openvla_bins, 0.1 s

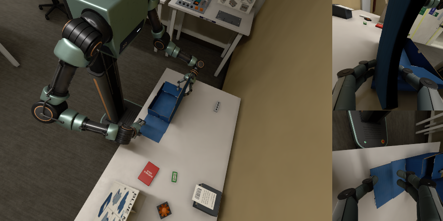R -158 104 944, 14 -4 99, 44 -89 -10, 40, tips 0 -29 146, 12 28 147, -12 28 147. L 110 -137 1116, -56 83 -9, -82 -56 -7, 43, tips 0 27 145, 12 -30 146, -12 -36 146. Base. Camera 1753, 14 -49 -86

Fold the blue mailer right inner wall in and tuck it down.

126 129 128 127 128 128 82 128 128 128 128 128 128 128 128 128 128 128 128 128 128 128 58 128 128 128 128 128 128 128 128 128 128 128 128
